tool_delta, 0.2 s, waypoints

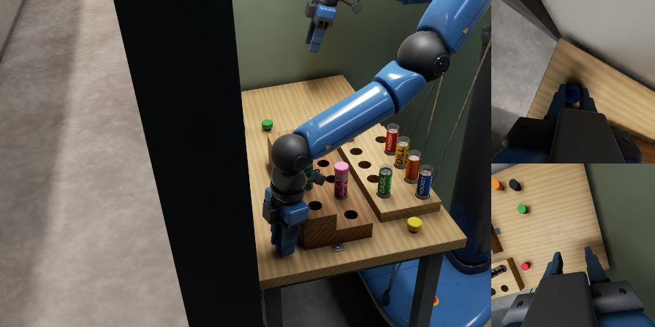R 141 658 1442, -29 96 -2, -8 0 100, 44. L 14 807 796, -11 99 -6, -48 0 88, 29. Base. Camera 832, -5 60 80, 100 8 0

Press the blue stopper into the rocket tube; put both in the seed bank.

R500500500 L502500482500500500491 B500500500
